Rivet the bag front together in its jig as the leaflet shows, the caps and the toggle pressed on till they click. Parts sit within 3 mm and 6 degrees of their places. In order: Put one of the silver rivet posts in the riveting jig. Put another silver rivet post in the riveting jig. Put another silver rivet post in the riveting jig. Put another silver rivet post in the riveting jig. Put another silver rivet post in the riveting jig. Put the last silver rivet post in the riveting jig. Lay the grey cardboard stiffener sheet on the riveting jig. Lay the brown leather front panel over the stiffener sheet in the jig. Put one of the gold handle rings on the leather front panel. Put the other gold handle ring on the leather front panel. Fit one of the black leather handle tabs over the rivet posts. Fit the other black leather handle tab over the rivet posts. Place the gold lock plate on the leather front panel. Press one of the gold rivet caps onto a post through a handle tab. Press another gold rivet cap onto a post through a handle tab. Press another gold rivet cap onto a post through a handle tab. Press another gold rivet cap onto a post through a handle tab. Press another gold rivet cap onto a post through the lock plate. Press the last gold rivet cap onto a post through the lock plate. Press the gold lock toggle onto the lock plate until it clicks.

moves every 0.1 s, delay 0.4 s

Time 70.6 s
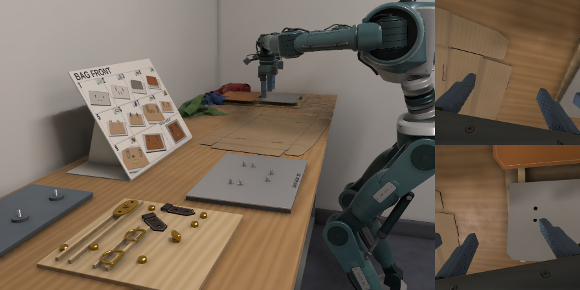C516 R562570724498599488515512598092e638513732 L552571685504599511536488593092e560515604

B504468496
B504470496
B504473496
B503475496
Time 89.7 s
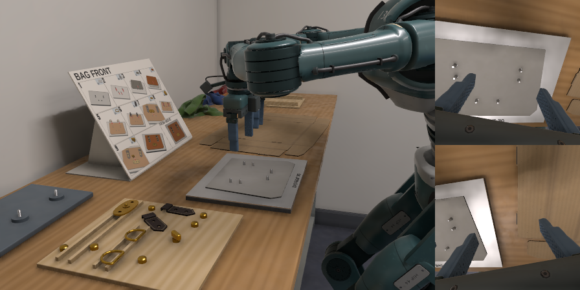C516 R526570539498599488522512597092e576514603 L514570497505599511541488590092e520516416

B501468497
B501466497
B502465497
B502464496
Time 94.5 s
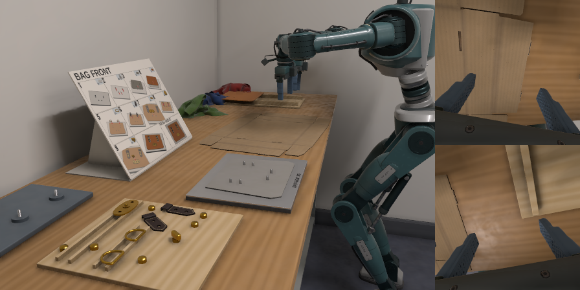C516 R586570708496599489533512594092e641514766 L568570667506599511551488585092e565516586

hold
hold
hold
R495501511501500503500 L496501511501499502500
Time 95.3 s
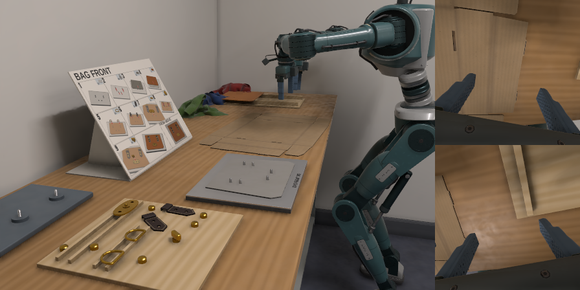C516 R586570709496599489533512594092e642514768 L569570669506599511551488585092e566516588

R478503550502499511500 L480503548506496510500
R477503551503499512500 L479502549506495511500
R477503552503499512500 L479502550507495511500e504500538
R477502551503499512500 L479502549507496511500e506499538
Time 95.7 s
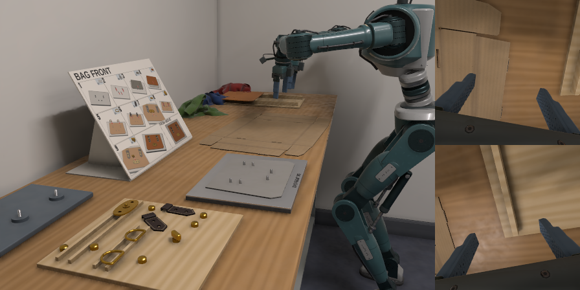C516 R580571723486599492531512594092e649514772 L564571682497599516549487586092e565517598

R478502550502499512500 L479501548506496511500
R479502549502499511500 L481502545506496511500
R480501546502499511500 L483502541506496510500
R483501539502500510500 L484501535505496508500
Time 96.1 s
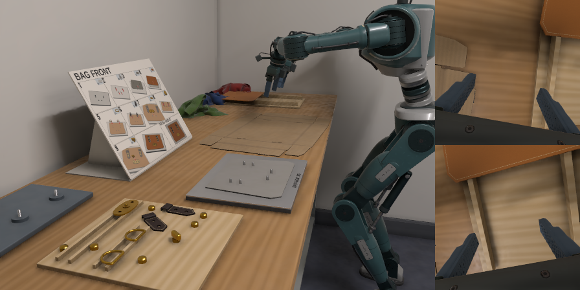C516 R571573745470595495527514595092e657515776 L555573703482595524545486588092e566518614

R486501533502500508500 L486500530504497507500
R489501525501500505500 L490500523503498506500
R491501518501500503500 L493501517
R495500509500500502500 L496501509
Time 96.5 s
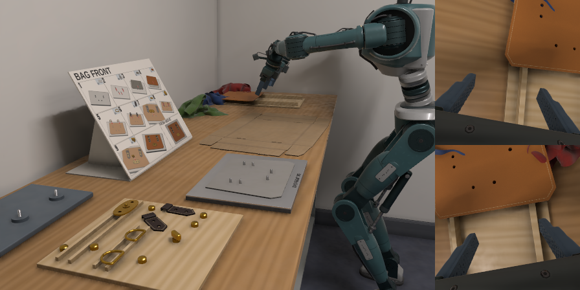C516 R562573766455589497523515596092e661517778 L547573722467589531542485590092e570519630

L499500503501500501500
hold
hold
R496508501 L496507500
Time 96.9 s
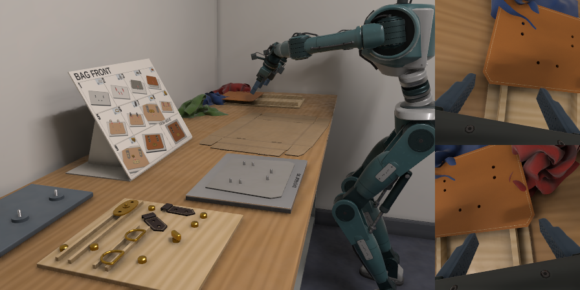C516 R557574777448585498522515596092e660519777 L543574732459585533540485590092e575520640

R492514502 L492514501
R490517502 L491517502
R491516502501500499500 L492514502501501500500
R493513502 L493511501
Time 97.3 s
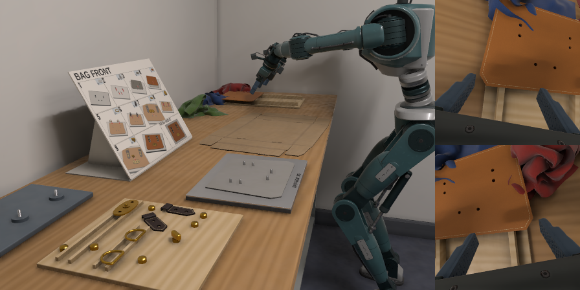C516 R557574778447585498521516596092e661519777 L543574733458584533540484590092e575520640

R494511501 L494510501
R496508501 L496508502
R497506501 L498506501
L499503500
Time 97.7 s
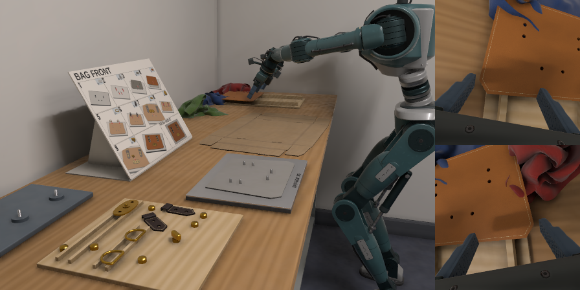C516 R553580779448585498522515596092e656522775 L539580734458584534541484590092e577523642

hold
hold
R500500501500500500481 L500500500500500500480
hold
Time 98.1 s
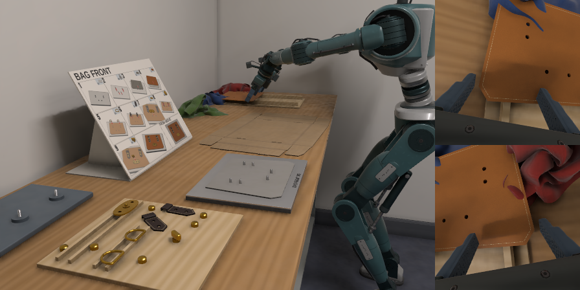C516 R552584780448586499522515597092e654524773 L537583734459584535541483590092e578525643

R500500500
hold
hold
hold
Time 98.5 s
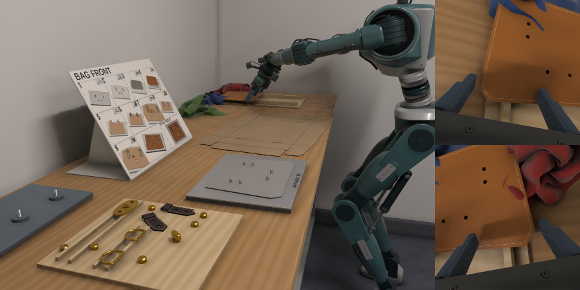C516 R551584780448586499522515597087e653524773 L537583734458584535541483590086e579525643

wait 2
R503499495499499499500 L506499501500500498500
R509499493498499498500 L512499499499501497500e497496497
R516500492498499495500 L519499497499502495500
R522500490498498493500 L524500496498502493500
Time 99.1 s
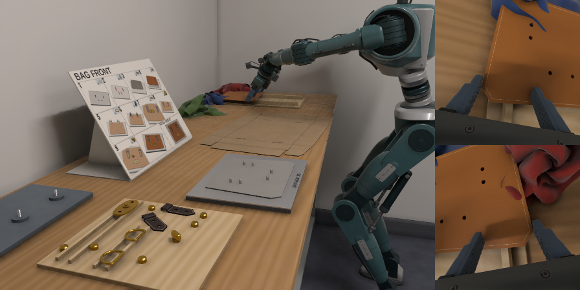C516 R552584780448586499522514597073e653524773 L537584734458584534541484590073e578525643

R528500487497498491500 L530500493497502491500
R533500486497498489500 L536500491496502489500
R538500485497497488500 L541500490496502488500
R541500484496497487500 L542501489496503487500e496501493
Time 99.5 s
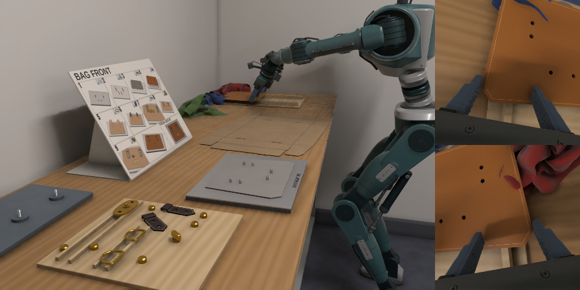C516 R557584779453588498522514596073e656523774 L542584732463587532541484590073e577524642

R540500484496497487500 L542501490495503487500e498501495
R539500485497497487500 L541501489494502488500e499501498
R538501485498498487500e512492505 L540501490494502488500e500502499
R536501486498498487500 L537501490494502489500
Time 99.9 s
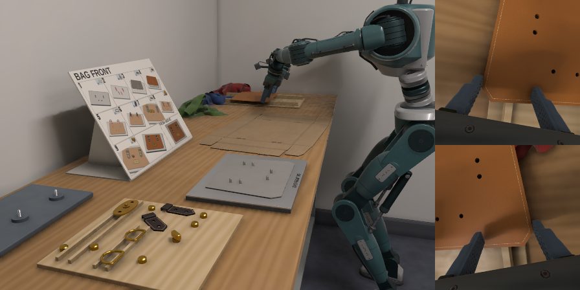C516 R571584774468594494522514597073e662521778 L556584727477594527540484590073e575525638

R531500488498498489500 L533501492495502490500
R526500490498498491500 L528500494496502491500
R520500492499499493500 L521500495497501493500
R513500494499499495519 L515500497498501496519
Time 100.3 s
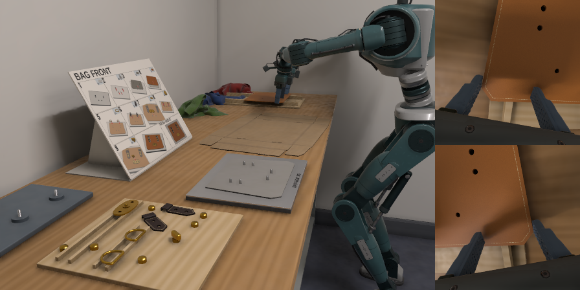C516 R587585769485598491522512597073e669518780 L572584722493598518540486590073e575525637

R506499496
L503500500
R501500500 L500500500500500499500
R499500500 L499500500
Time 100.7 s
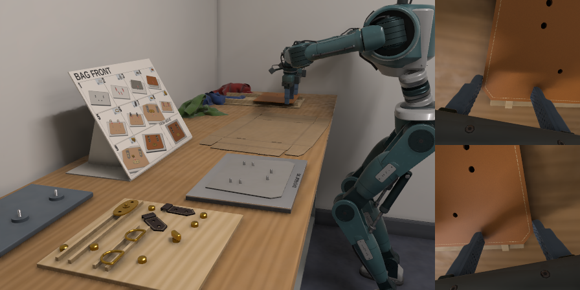C516 R597585765497599489522511597073e672517781 L582585719504599512541487591074e575527637

R490501502 L490500504
R479501504 L481500508
R469501506 L472500512
R465500507 L468500514
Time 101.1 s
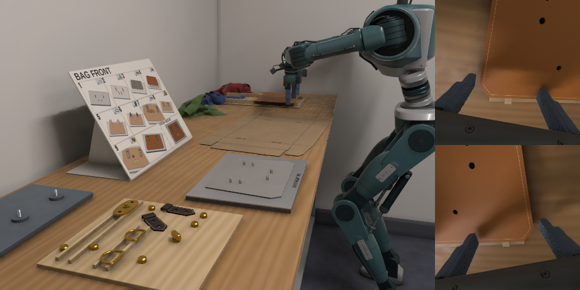C516 R598585765499599488521512597092e672517781 L584585719505599512541487590092e575527637

R470500506 L472500512
R480500505 L481500509
R490500503 L491499505
L497499502
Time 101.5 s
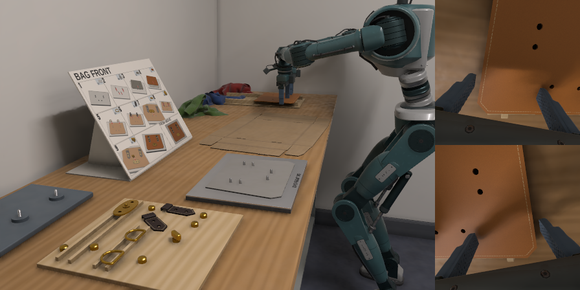C516 R588585766499599488521512597092e665518779 L574585723505599512541487590092e577526640

R500500500
hold
R500500500
R500500499
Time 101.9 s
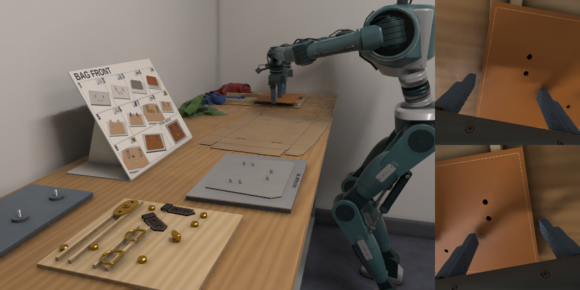C516 R581585768499599488521512597092e656518775 L568585726505599512541487590092e580525646

R500501499501501500500
R500501499 L500500501
hold
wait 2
R500500500500500500474 L500500500500500500474
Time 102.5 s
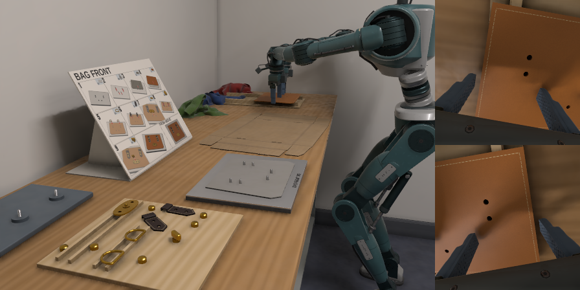C516 R581585768499599489522511597092e656518775 L568585726505599512541487590092e580525646

hold
hold
hold
hold
hold
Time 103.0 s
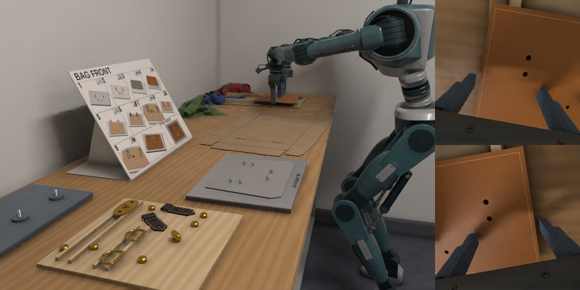C516 R581585768498599489522511597092e656518775 L567585726505599512541487590090e580525646

hold
hold
R497491494 L503491504
R498482493 L503482504502501499500
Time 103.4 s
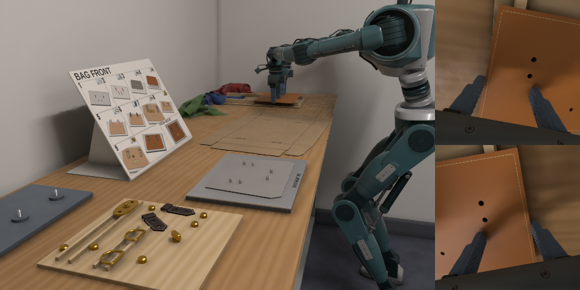C516 R582585769499600491523509597067e656518776 L567585725504599511541489591067e580525646

R500471491498500501500 L504471502502502499500e494485497
R503467487498501501500 L506466499e491481493
R510472477498502501500 L512471489502503500500
R517483466498502500500 L519482478
R521491459498502500500 L523491472502503499500
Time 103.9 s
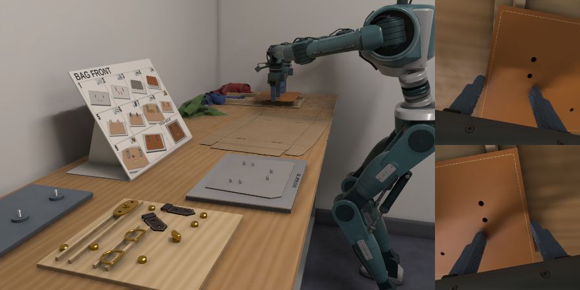C516 R582582769499600491523509597067e657517776 L567582725505599510541489591067e579524645

R522496458498502501500 L524496470502503499500
R523499457e511497504 L524498470502503499500
R523499457497501501500 L524498470502503499500
R523499457497502500500 L524499470502503498500
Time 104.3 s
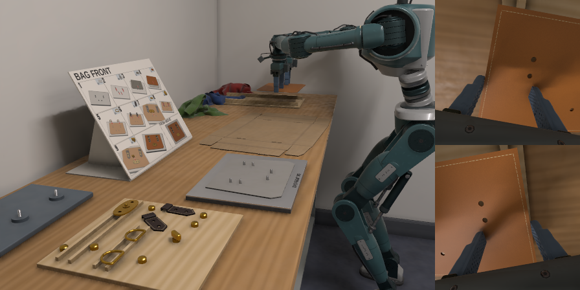C516 R586572762499600491526509596068e661513778 L570571719504599510544489589067e574518638

R522499458497502500500 L524499471502503498500
R520499461 L522499474501503499500
R518499465497501501500 L520499477501503499500
R514499471497501501500 L517499483
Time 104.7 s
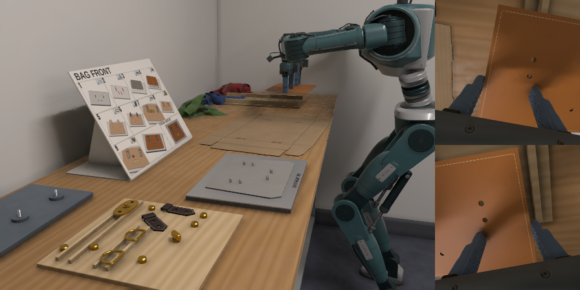C516 R596571747498600491529509595068e667512780 L579571704504599510547489588067e568520623

R509499477 L513499488
R504499485498500501500 L509499495502501499500
hold
R499499494
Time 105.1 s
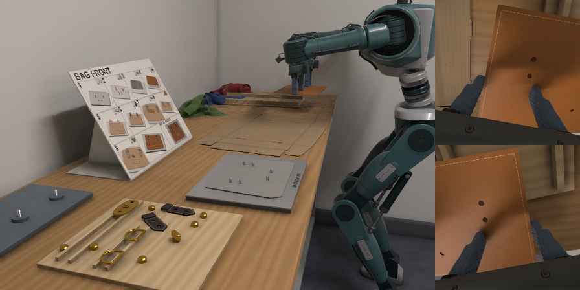C516 R606571733498600491533509594068e668512781 L586571691505599509550489586067e566522612

hold
hold
L503499505 B500501500
Le499497500 B500502500
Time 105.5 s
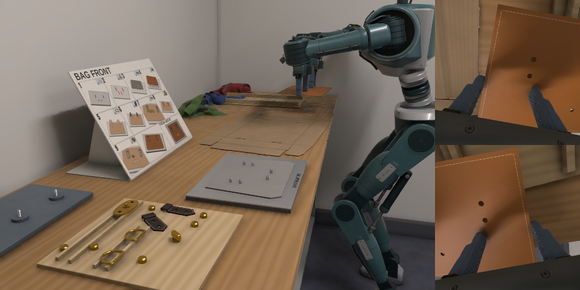C516 R609571729498600491534509594068e668512781 L589571686505599509551490585067e566522609

B500504500
B500506501
B499508501
B499509501
B499511501
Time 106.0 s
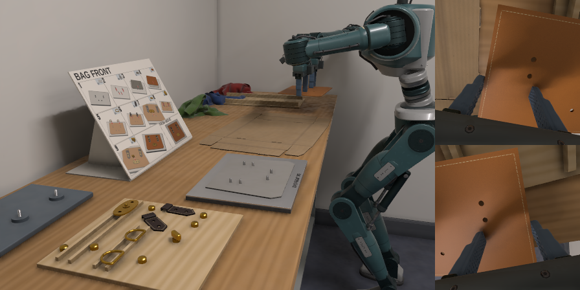C516 R608571728498600491534509594068e668513780 L589571686505599509551490585067e566522609

B500512501
B500514501
B499515501
B499517501
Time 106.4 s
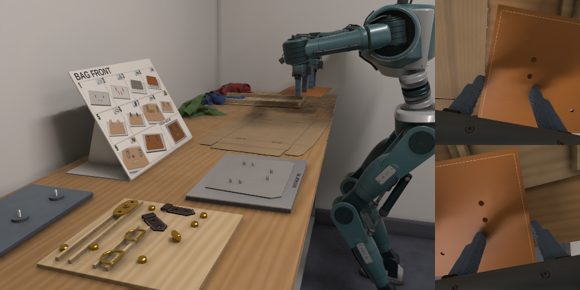C516 R607571725498600491534509594068e667513777 L588571682505599509551490586067e565521605

R498499494 B499518501
B499520501
B499522502
B499523502
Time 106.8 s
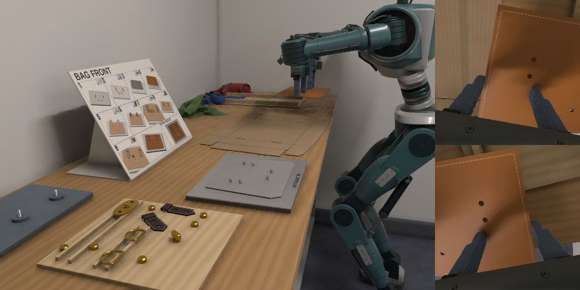C516 R605571719498600491533509594068e664513772 L585571676505599509550490586067e563521600

B499525502
B498526502
B498527502
B498528502
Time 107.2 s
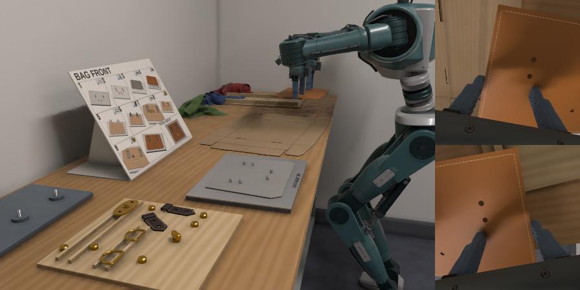C516 R601571711498600491533509594068e660513764 L582571668505599509550490586067e560521592

B499530502
B499530503
B498532503
B498533503
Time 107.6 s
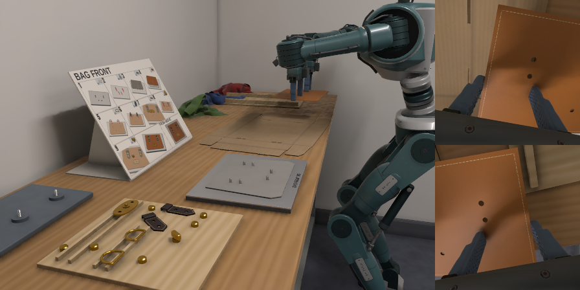C516 R597571700498600491532509594068e656513754 L578571657505599509550490586067e556521581

B498534502
B498535502
B498536503
B498537503
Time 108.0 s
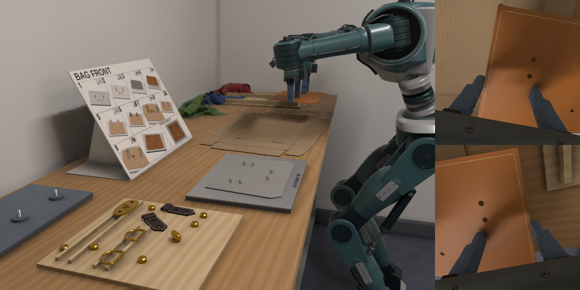C516 R591571687498600491532509594068e650513742 L573571644505599509549490587067e552521568

B498538503
B498538503
B498538503
B498539503
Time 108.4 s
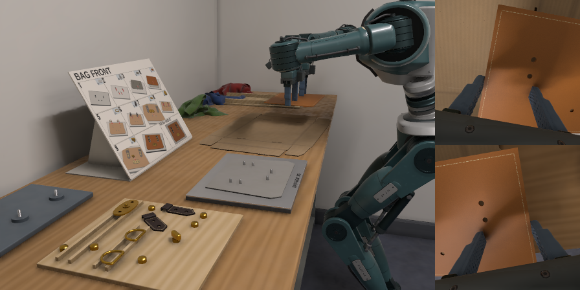C516 R586571672498600491531509595068e644513728 L567571629505599509548490587068e547521553

B498540503
B498540503
B498541503
B498542503
